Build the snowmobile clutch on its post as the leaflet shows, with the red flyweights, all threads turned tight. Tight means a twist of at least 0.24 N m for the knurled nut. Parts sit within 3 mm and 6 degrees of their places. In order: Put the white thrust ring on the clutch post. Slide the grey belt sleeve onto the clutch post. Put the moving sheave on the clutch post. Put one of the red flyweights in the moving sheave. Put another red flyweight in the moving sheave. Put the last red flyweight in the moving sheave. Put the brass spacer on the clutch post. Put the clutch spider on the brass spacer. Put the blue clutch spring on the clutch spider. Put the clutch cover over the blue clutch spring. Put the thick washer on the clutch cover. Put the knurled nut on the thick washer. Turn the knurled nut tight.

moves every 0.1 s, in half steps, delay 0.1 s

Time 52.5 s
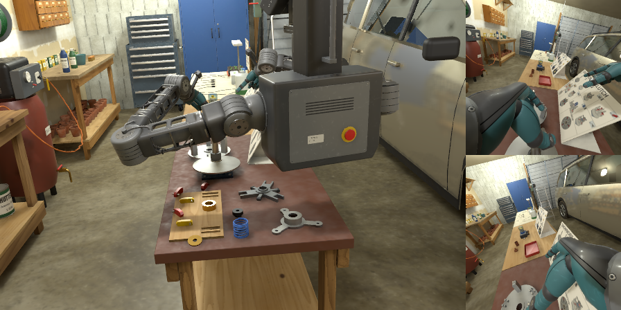C520 R505594713434570527543506590072t515487623i515606624m506544575r490540566e611591681 L472608678566573520531498405035t516487624i515419626m506456574r490460566e417603564

R475494479505496495500
R486494488504498497500
R493498493
hold
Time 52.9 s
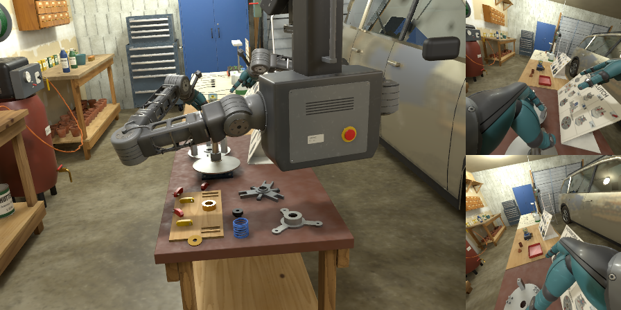C520 R499593708436571529541500591072t515487623i515606624m506544575r490540566e605587681 L472608678566573520531498405035t516487624i515419626m506456574r490460566e417603564

hold
hold
R491526511t500508502i500493502 L491486519499504506500t500499500
R481554521t500512502i500489502 L480478545498508512500t500493499i501506499r500500499
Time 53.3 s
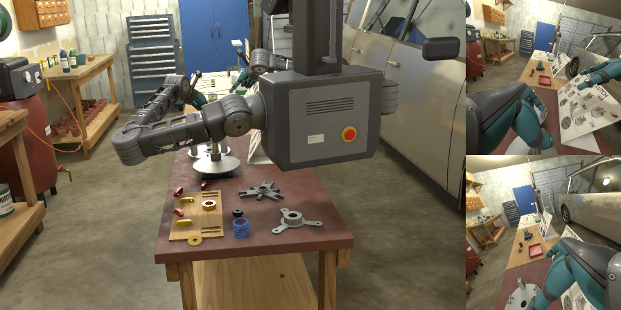C520 R499593708435571529541500591072t515488623i515605624m506544575r490540566e605587681 L472608678566573520531498405035t516487624i515419626m506456574r490460566e417603564

R471578528t500512501i500487501e485532496 L468484577497514521500t499496500i500504500r499500500
R466584531t500511500i500489500e483534494 L459502598496518527500t500493499i500507499r500500499
R464594533t500509499i500490499e479534493 L456514607496522529500t500501500i499500500r500500501
R464596533t500510500i500489500 L456524607496522531500t500501500
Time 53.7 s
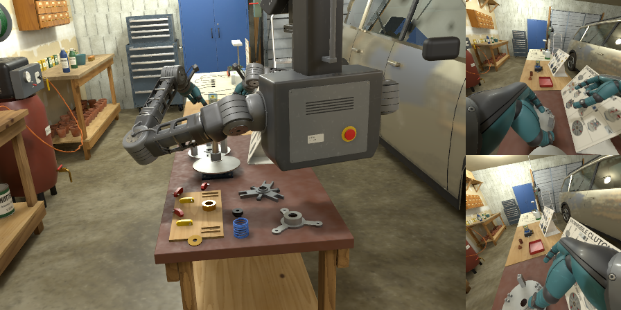C520 R492609714436571529541500591048t515504625i515589626m506544575r490540566e602593680 L465606694555583511521499402025t515481624i515426625m506456574r490460566e420610584

R466594533t500511500i500490500 L457536603496522533500
R466594531t500504500i500496500m500500499r500500499 L459548600499522534500i500499500
R466592533502500500500t500502500i500497500m500500499r501500500e470536484 L462560592501522534500
R468588531t500502500m500499500r500500501e468528484 L463572588503520534500
